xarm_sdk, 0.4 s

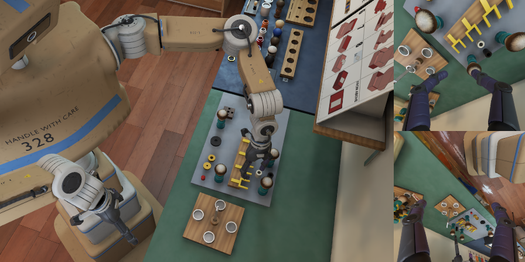R 325 2 273, 6 21 -98, -97 25 0, 126, tips 0 -74 146, 0 74 147. L 441 421 155, 16 -8 -98, 17 98 -5, 46, tips 0 32 146, 0 -31 147. Base. Camera 661 -63 1151, -39 38 -84, 66 75 2
right.set_servo_cartesian([324.9, 1.6, 272.7, -179.8, 12.7, -104.4])
right.set_gripper_position(850)
right.move_thumb(0.0, -74.5, 146.1)
right.move_index(0.0, 73.7, 146.7)
left.set_servo_cartesian([441.5, 421.4, 155.1, -176.8, 10.1, 170.9])
left.set_gripper_position(308)
left.move_thumb(0.0, 31.5, 145.9)
left.move_index(0.0, -30.8, 146.7)
base.move(0.0, 0.0, 0.0)

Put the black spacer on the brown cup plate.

right.set_servo_cartesian([325.0, 1.4, 272.7, -179.9, 12.6, -104.4])
right.move_thumb(0.0, -74.4, 146.1)
right.move_index(0.0, 73.6, 146.8)
left.set_servo_cartesian([459.4, 501.4, 126.3, -179.4, 15.5, 155.8])
left.set_gripper_position(307)
left.move_thumb(0.0, 32.0, 145.9)
left.move_index(0.0, -31.5, 146.7)
base.move(0.2, 0.1, 0.0)
